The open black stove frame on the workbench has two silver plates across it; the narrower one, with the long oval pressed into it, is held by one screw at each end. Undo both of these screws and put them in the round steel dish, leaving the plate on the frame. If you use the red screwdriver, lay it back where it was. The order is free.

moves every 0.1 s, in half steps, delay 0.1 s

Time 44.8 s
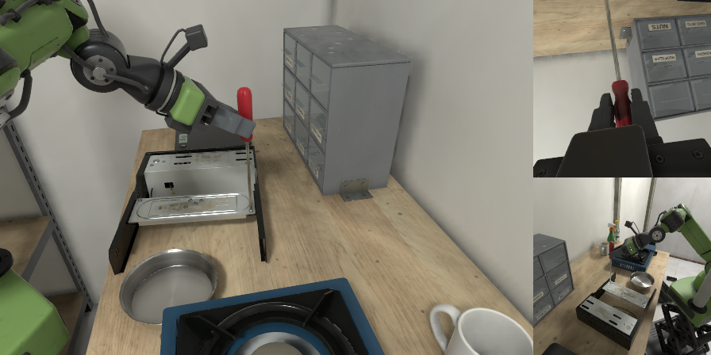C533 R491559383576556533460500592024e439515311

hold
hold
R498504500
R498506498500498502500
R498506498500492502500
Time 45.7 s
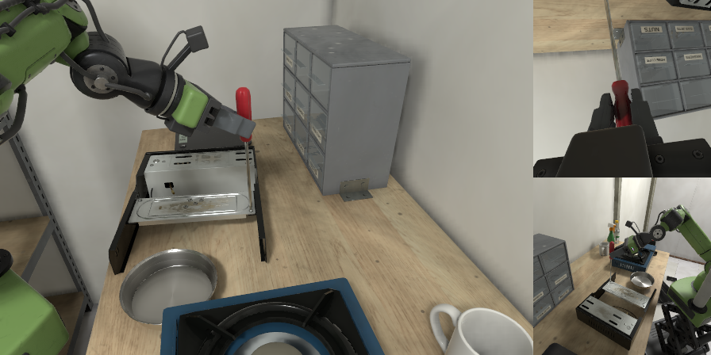C533 R490559383570555545446500584024e441518301

R498506500498464502500
R498508500498464502500
R498508500498464502500
R498508500498464502500
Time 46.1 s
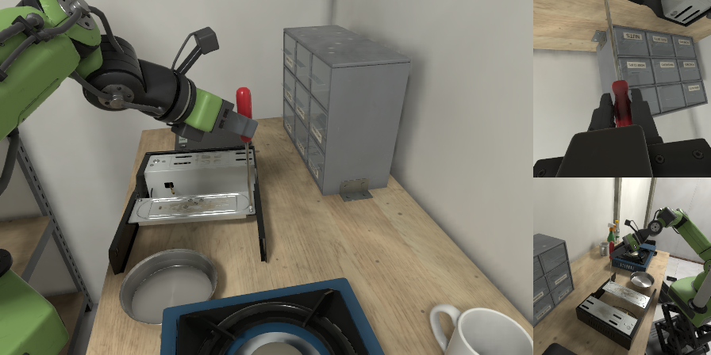C533 R490559383557555561427500568024e443524290

R496508500498464500500
R496508500500464500500
R498510498500464502500
R498510500498464502500
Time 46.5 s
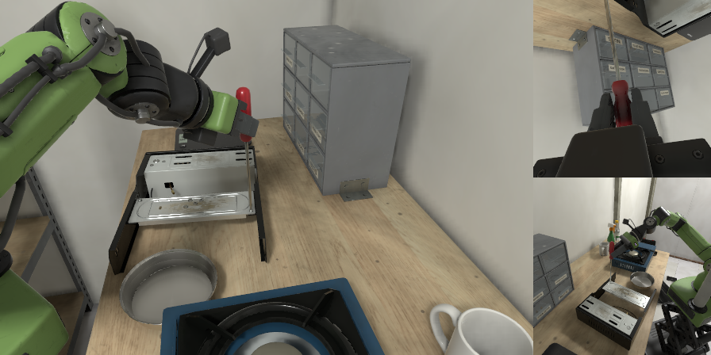C533 R490559383539555574412500547024e445531284

R498510500498464500500
R496510500498466500500e513524505
R498510500498466500500
R498510500498466500500
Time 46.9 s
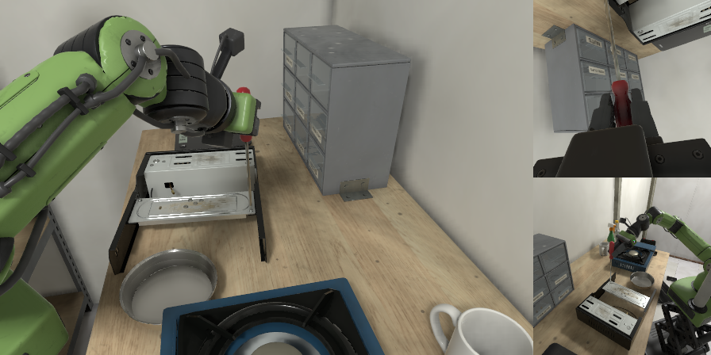C533 R490559383519555581403500523024e447534284

R498510500498466500500
R496510500498466500500
R496512500498466500500
R496512500496466500500
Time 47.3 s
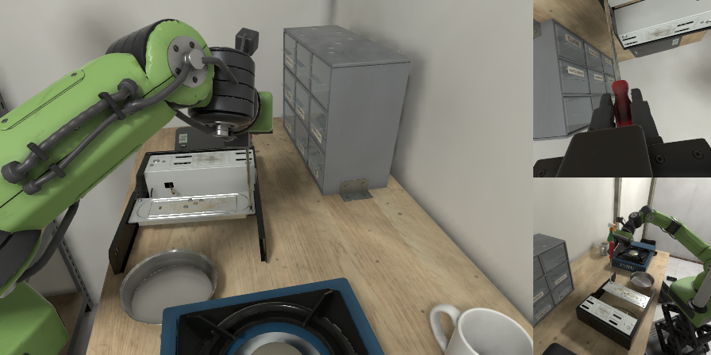C533 R490559383498554584400500497024e448534291

R498512500496468500500
R498512500496474500500
R498510500496482498500
R498502502496490498500
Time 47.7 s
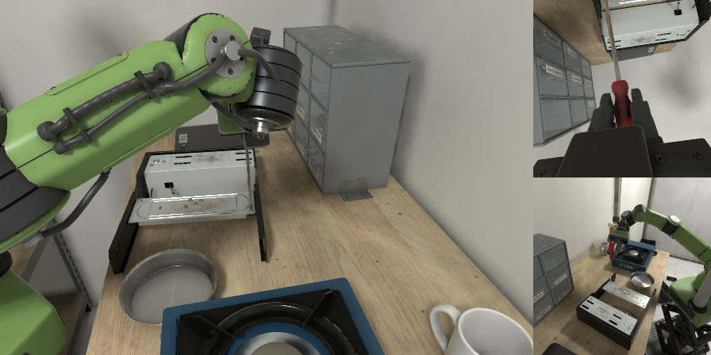C533 R490559383481555582403500478024e449531302

R498496502
R496488500
R498482498
R504482500
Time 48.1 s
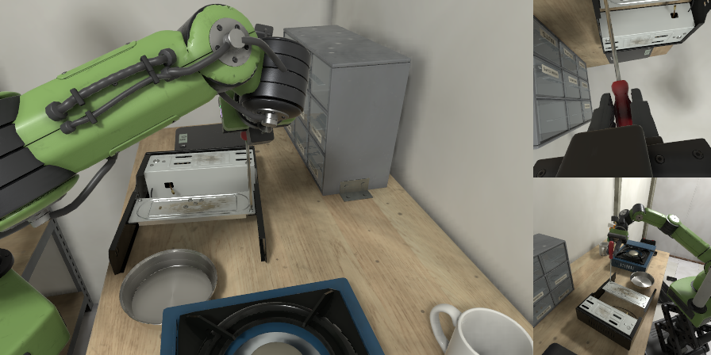C533 R490557384480556580403500476024e448529305

R510486503502500500500
R515492505
R514498503
R506498501500500500500
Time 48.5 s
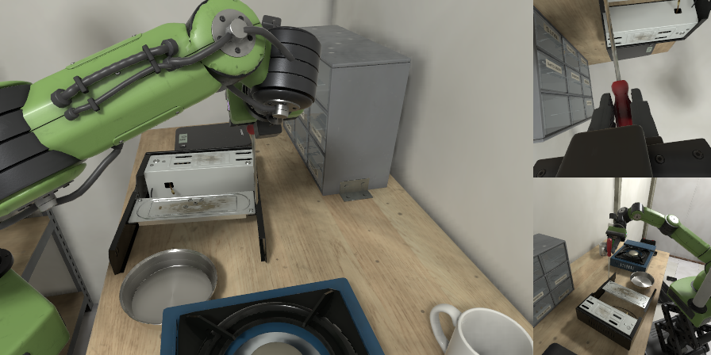C533 R493556384480555581403500476024e448530311

hold
hold
hold
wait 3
R494498501
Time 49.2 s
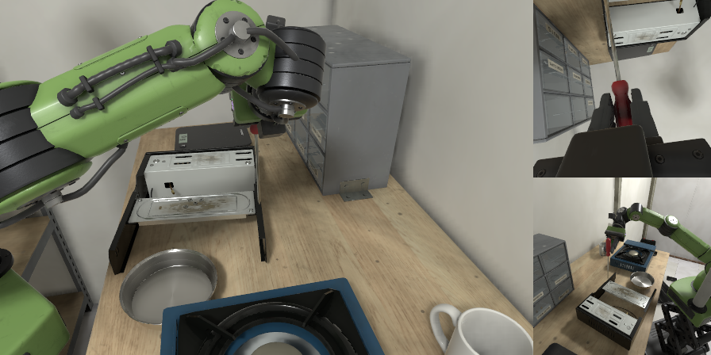C533 R494556384480556581403500476024e448530311

hold
hold
hold
R486480499500502500500
R472464503500506500500
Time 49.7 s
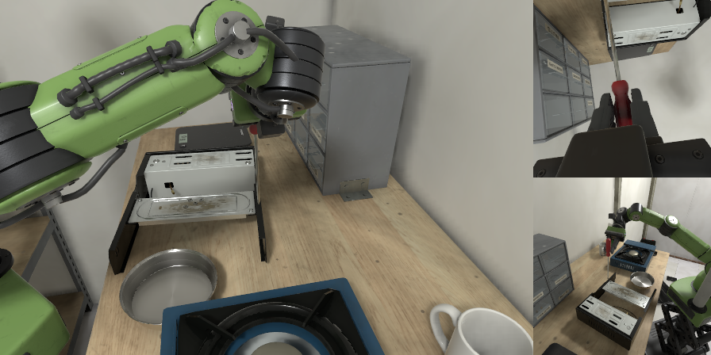C533 R493555385480555581403499477024e448529310

R450472507500510500500
R432488508500512500500
R422496505500514500500
R412496508500516500500
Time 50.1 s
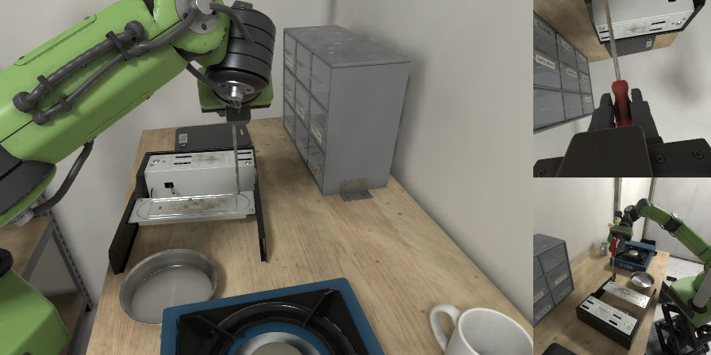C533 R480552387488556582401499486024e447529295

R405494511500518500500
R401494511500518500500
R401496511500518500500e500512478
R401498513500518500500
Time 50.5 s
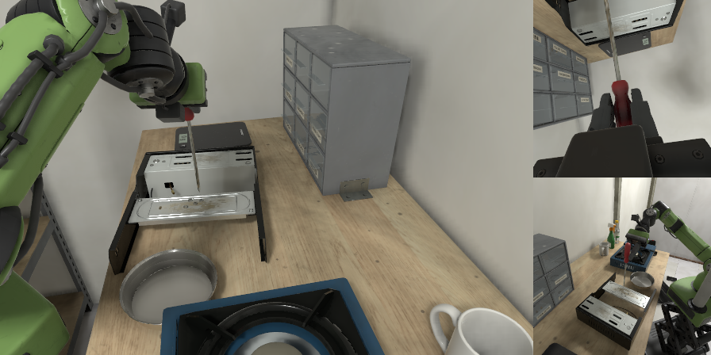C533 R460551390500556583400500500024e447533285

R403498513500518500500
R405496513500516500500
R419500510500514500500e473448509
R446512505500510500500e478462506
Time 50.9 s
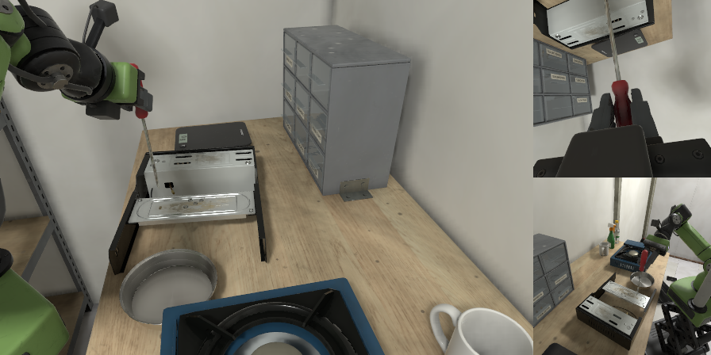C533 R441551393511556582401501513024e443525286

R472518501
R488518501500500502500
R496514500
R498506498
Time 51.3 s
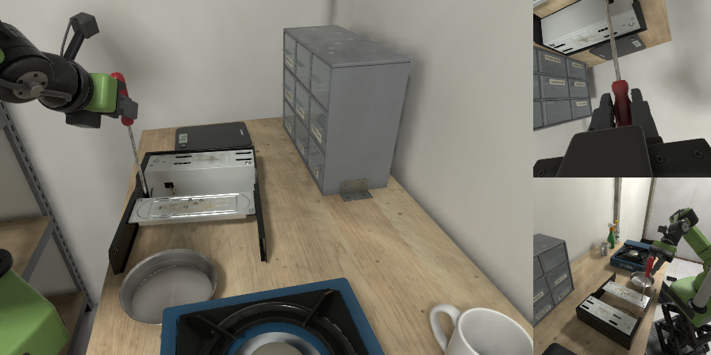C533 R438555393512556582401500515024e443525287

hold
hold
hold
R492498501
R486500501
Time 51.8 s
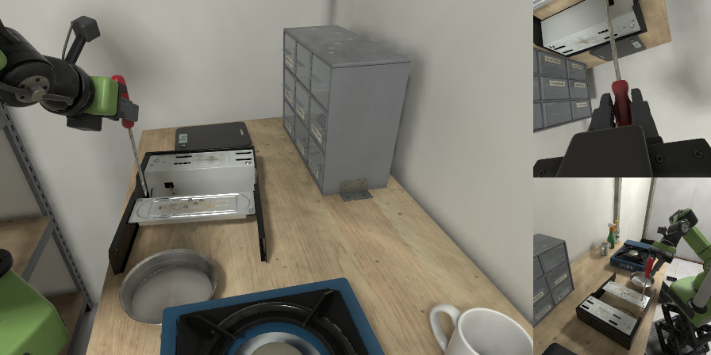C533 R438556393512556582401500515024e443525287

R482500502
R482500502
R484502502
R486502501
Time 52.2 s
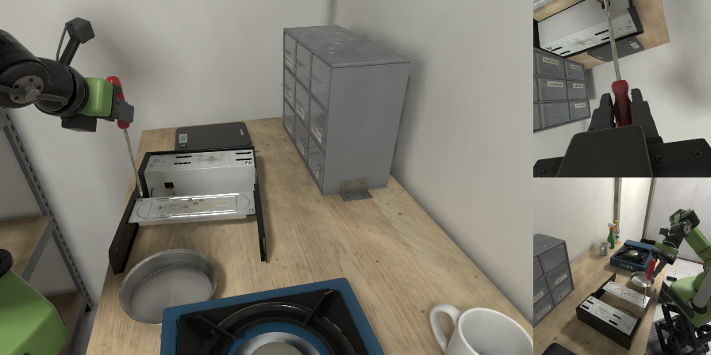C533 R435556393512556582401500515024e442523288

R492504501
R496504500
hold
hold
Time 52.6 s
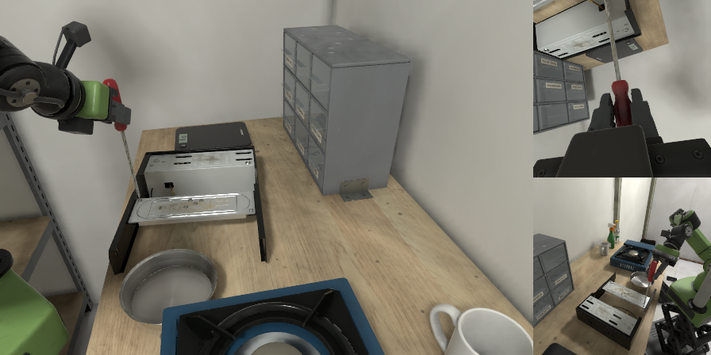C533 R434558394512556582401500515024e442524288

hold
R496498498
R496500498
R496502498
R498504498
R498506498
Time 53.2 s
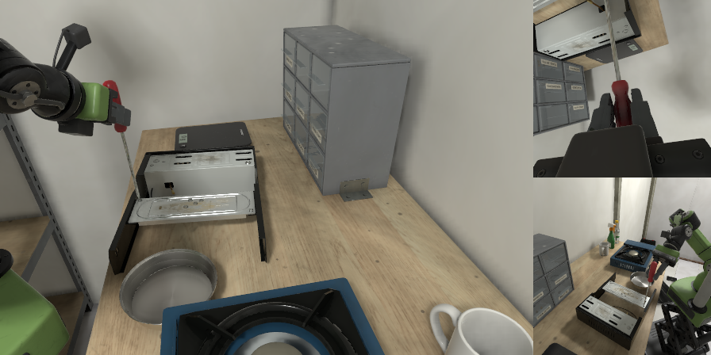C533 R433558394512556582401500515024e443524288

R498506498
R498508498
hold
R498508500
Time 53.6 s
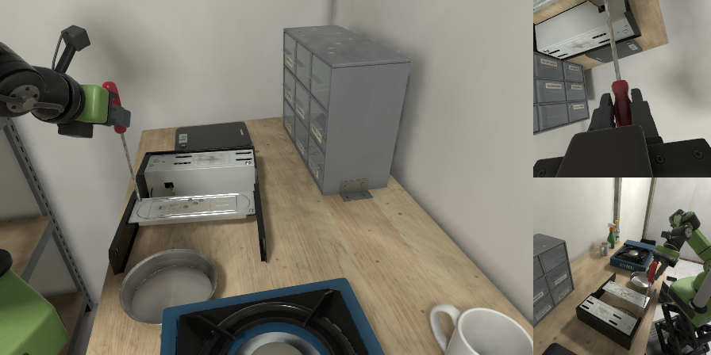C533 R433558393512555583401500515024e443524288

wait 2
R498502500
R498496502
R498494502
R496492500
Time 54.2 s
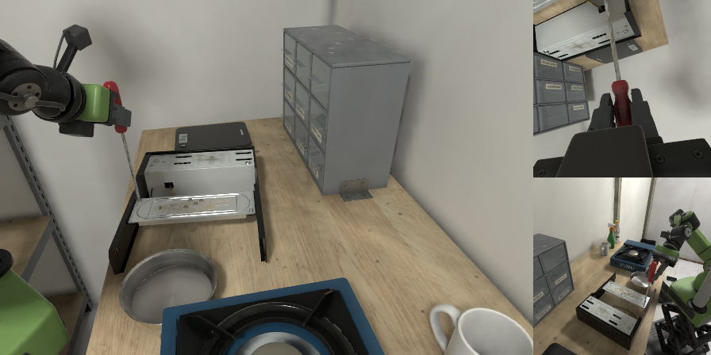C533 R434558394512556582401500515024e442524288

hold
R498496498
hold
hold
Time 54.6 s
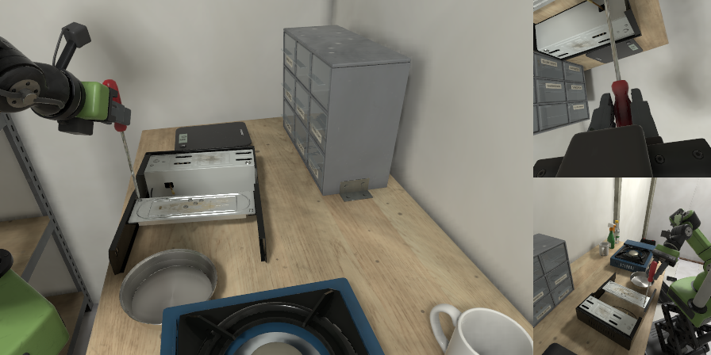C533 R434558394512556582401500515024e442523288

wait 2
R498498498
R498502498
R498504498
R496504498
R496506498
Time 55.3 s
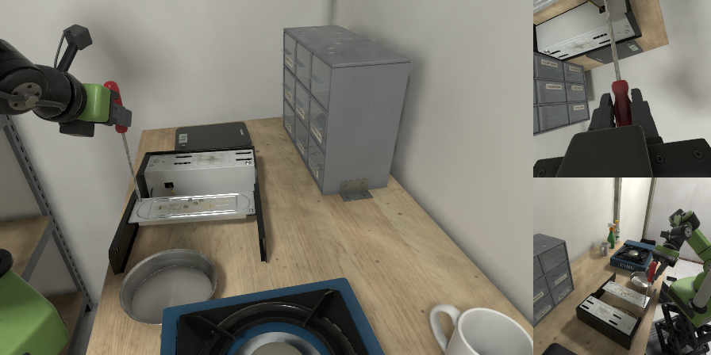C533 R434558394512556582401500515024e442524288

hold
hold
R498502500
R498496502e503502506
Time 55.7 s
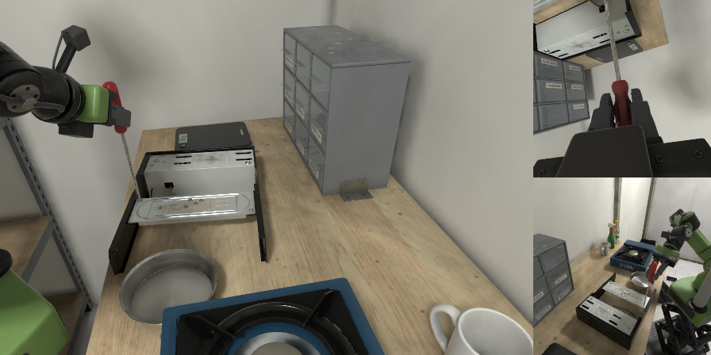C533 R434558393513555582401500515024e442524288

R498494500e503500506
R496492500e500498504
R498494496
R498496496
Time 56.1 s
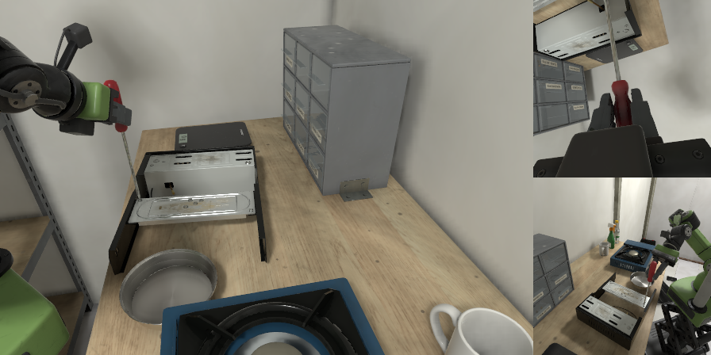C533 R434558394512556582401500515024e443524288

hold
hold
R496498500
R496500500
R496502498
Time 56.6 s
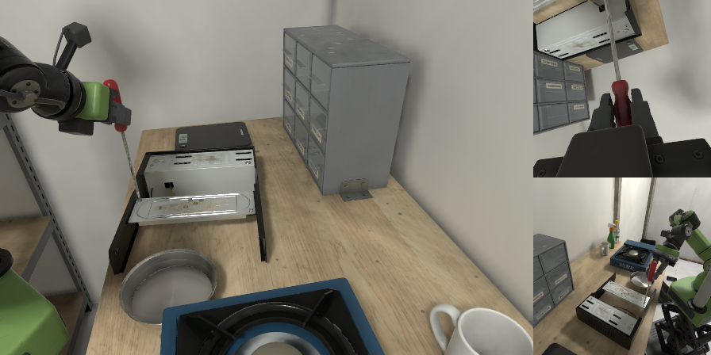C533 R434558394512556582401500515024e443524288

R496504498
R498506498
R498506498
R498508498
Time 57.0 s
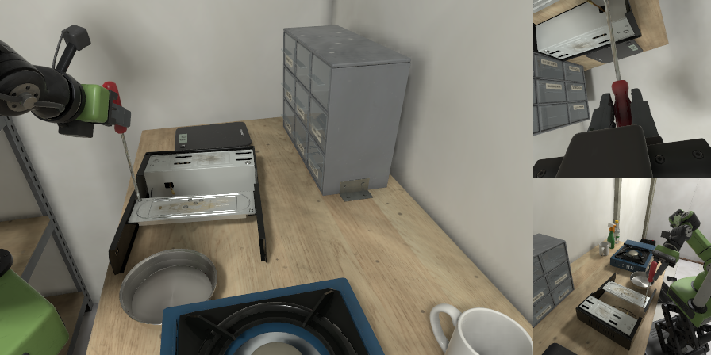C533 R433558393513555582401500515024e443524288

hold
hold
R498502500
R498496502
R498494502
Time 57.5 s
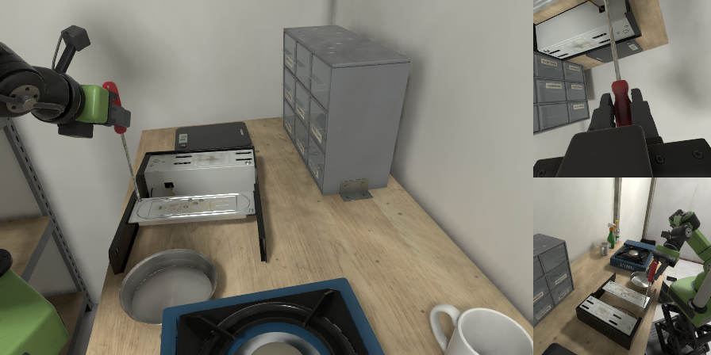C533 R434558393512556582401500515024e443524288

R498492500
R496492496
hold
R498498498
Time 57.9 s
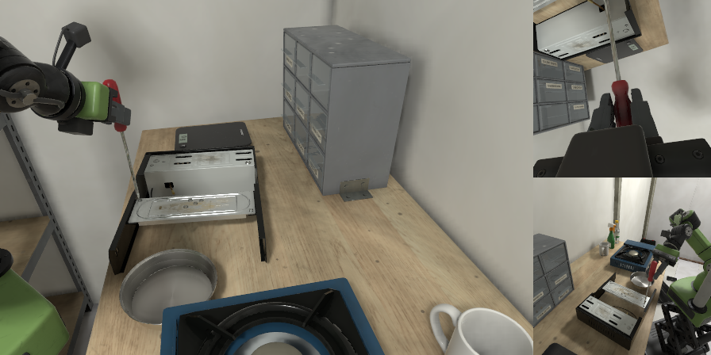C533 R434557393512556582401500515024e442523288

hold
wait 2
R496498498
R496500498
R496502498
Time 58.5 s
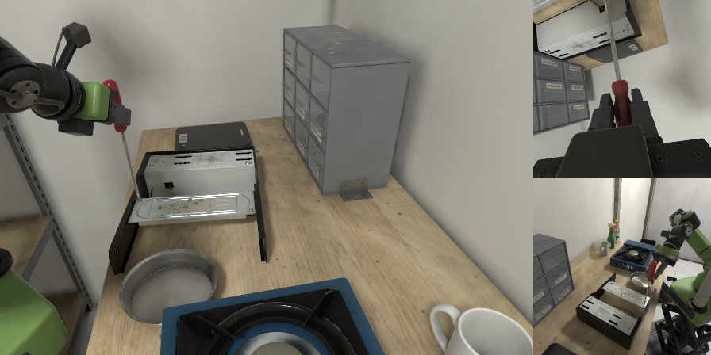C533 R434558393512556582401500515024e442524288

R496504498
R498504498
R498506498
R498508498
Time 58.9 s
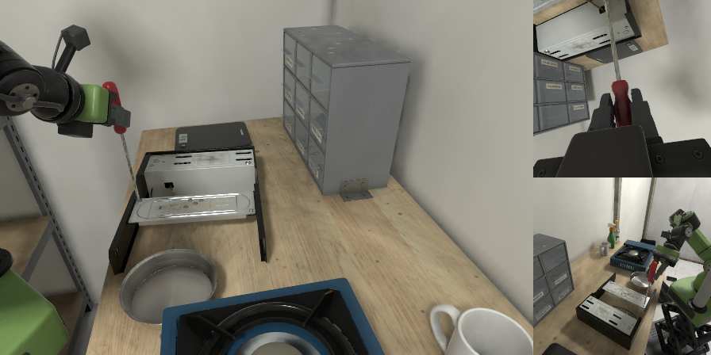C533 R433558393512555582401500515024e443524288

hold
hold
R498502500
R498496502
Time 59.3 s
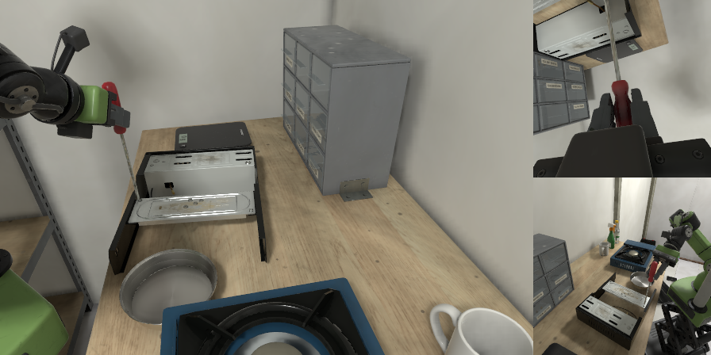C533 R433558393513555582401500515024e443524287

R498494502
R498492500
R496494502
R494496505
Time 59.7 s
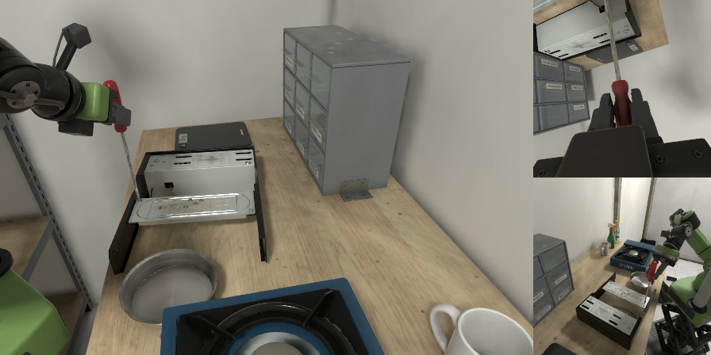C533 R434558393512556582401500515024e442523288

R496498504
hold
hold
hold
hold
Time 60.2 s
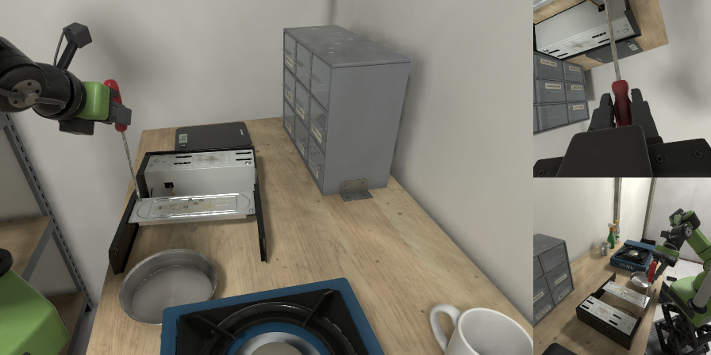C533 R434558394512556582401500515024e442523289

R498498498
R498500498
R498504498
R496506498
R496506498
hold
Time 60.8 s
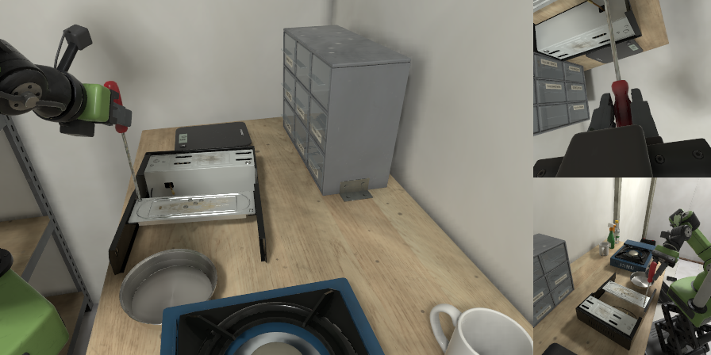C533 R434558394513555582401500515024e443524288

hold
R498500500
R498496500e503502506
R496494500
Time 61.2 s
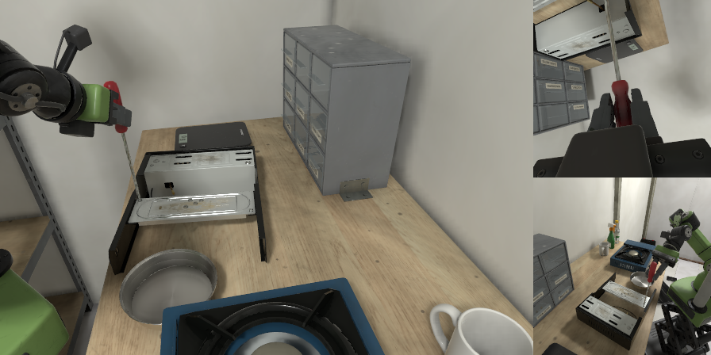C533 R434558394512556582401500515024e443524289

R496492500
hold
R496496502
hold
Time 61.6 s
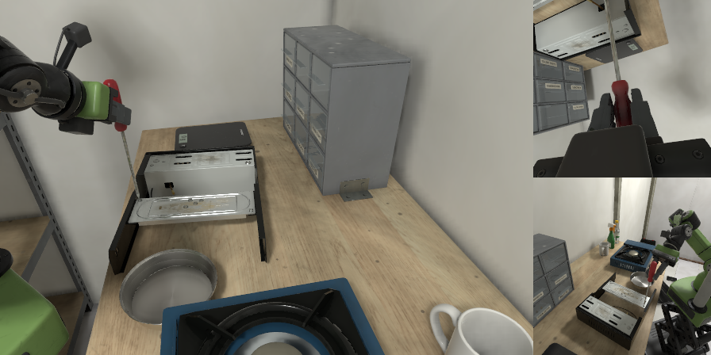C533 R433558394512556582401500515024e443524289

R498498500
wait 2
R498498498
R498500498
R498502498
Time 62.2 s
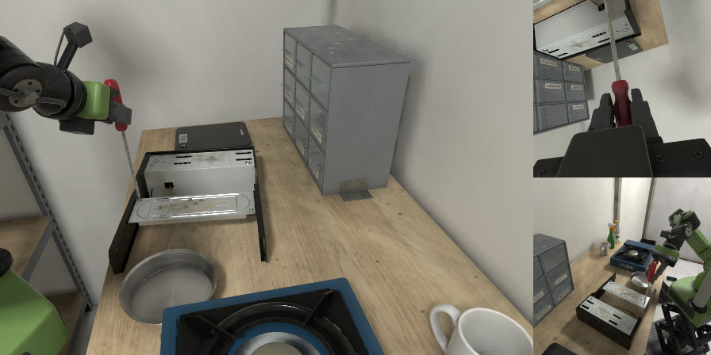C533 R434558394512556582401500515024e443524289

R498504498
R498504498
R496504498
hold
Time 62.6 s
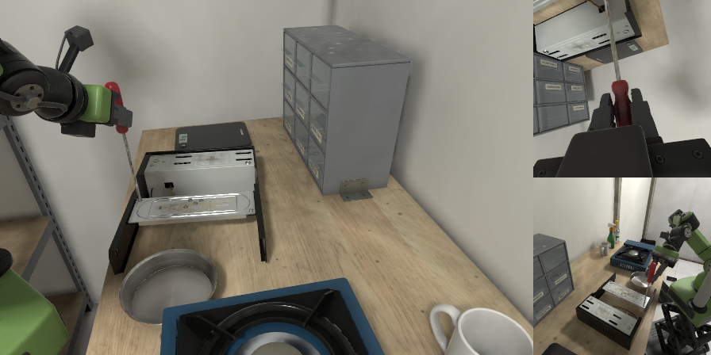C533 R434559394512556582401500515024e443524289

hold
hold
R498504498
R498506498
R498506498498494500500
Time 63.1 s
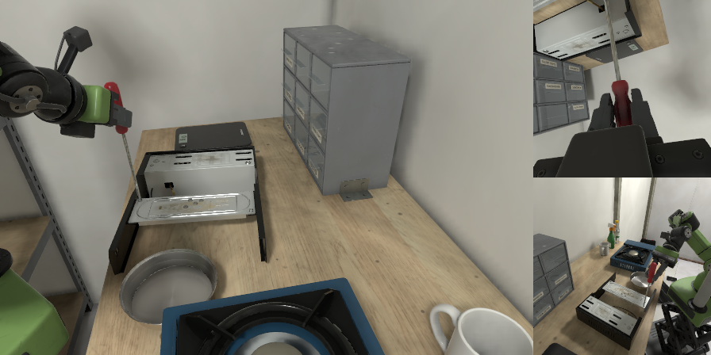C533 R434559394513555583401500515024e443525289

R498506500498486500500
R498506500498476500500
R496506498498470500500
R496506498498468500500e522548496
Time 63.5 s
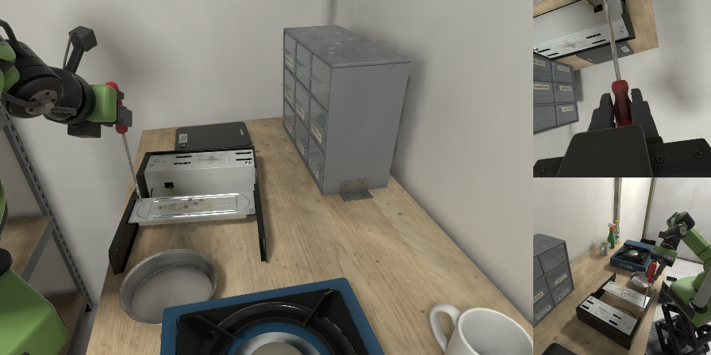C533 R433559394500555583400500500024e446531287

R496506498498466498500
R494506499498466498500
R494506499498466500500
R494506499498464500500
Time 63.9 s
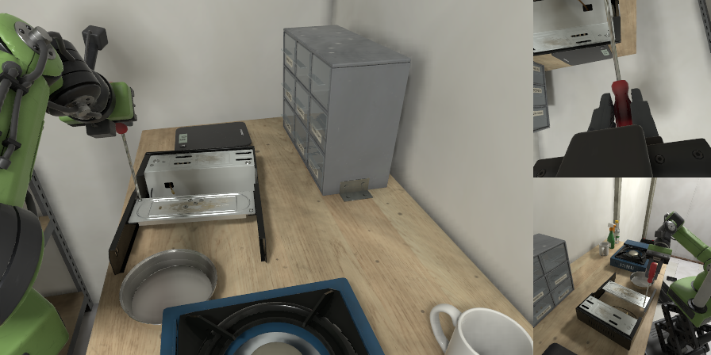C533 R433559394480555581403500477024e449538287

R496508500498464500500
R494508501498466500500
R494508499498466498500
R494508499498466498500
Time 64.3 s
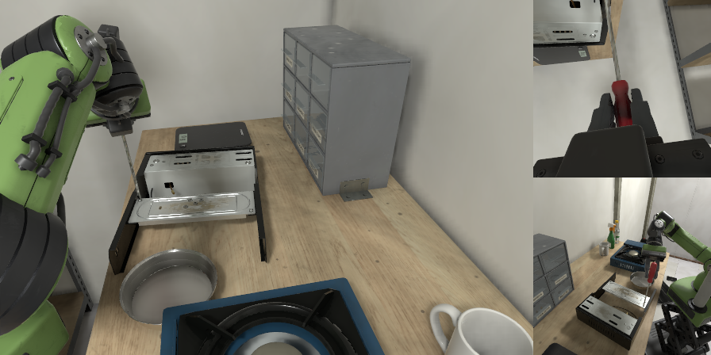C533 R433559394461555574412500453024e450539291

R496510500498466498500
R496510500498468498500
R496510500498468498500
R494510501498468498500
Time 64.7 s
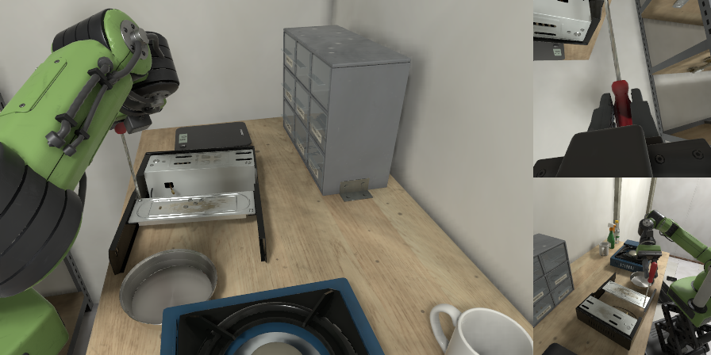C533 R433559393444555562426500433024e450535299

R494510499498468498500
R494510499498468498500
R496510500496468498500
R496510500496474498500
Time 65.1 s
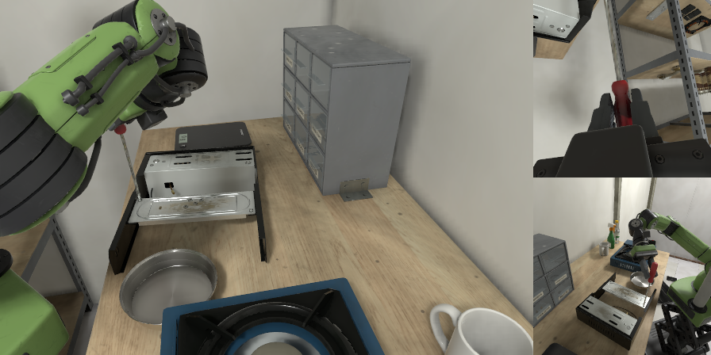C533 R432559393431555547444500417024e448529310

R496508500498482498500
R494502501498490496500
R494496501
R494490501
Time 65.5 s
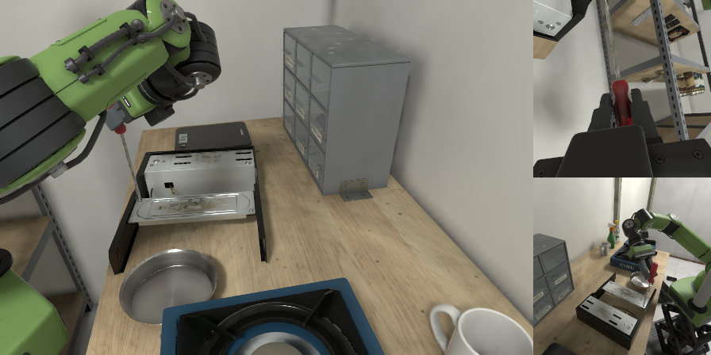C533 R432559393427556540452500412024e446526315

R496484500
R500482504
R503484512
R504492516
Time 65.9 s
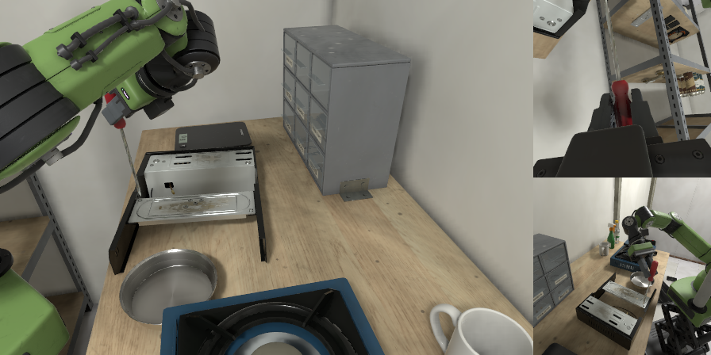C533 R433556395428556540452500412024e444524318

R504496516
R501498508
R498498502
hold
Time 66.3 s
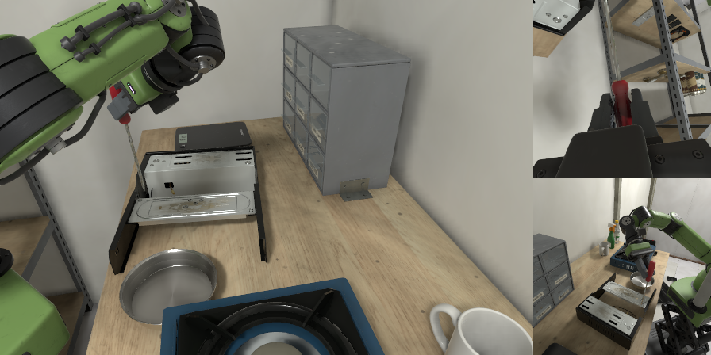C533 R434556397428556540452500412024e444524321

hold
R496478498498500498500
R498462498495502492500
R498474496488502481500
R497496494481502474500
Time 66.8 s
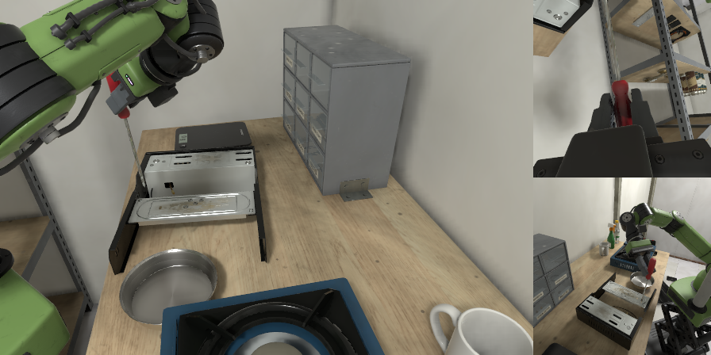C533 R434551397430560539451499413024e439518323

R501506492479504470500
R503510492479504468500
R503516492481504470500
R505520489481504470500
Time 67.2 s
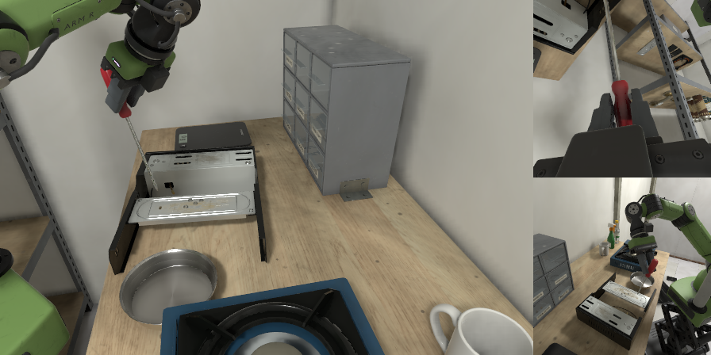C533 R435553395447579529449497414024e429508327

R509522489479504468500
R509524489479504468500
R509528489479504470500
R513532487479504470500
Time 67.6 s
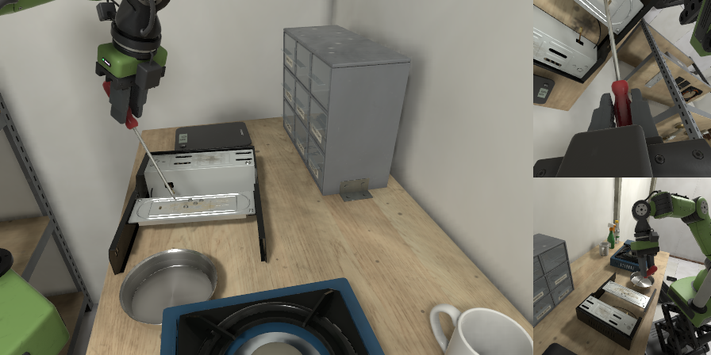C533 R437559393467593517445496417024e419502333

R517534486479504468500
R519536484479504468500
R520538482479504470500
R524542482479504470500
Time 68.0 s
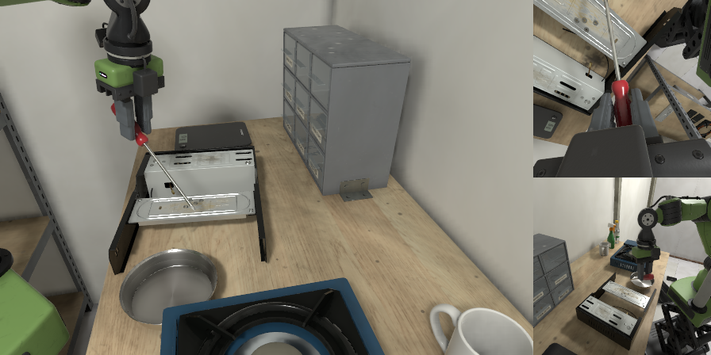C533 R441567390489599502442496419024e411500339

R528544479479504468500
R530546477479502468500
R532548477479502470500
R534548475479504470500
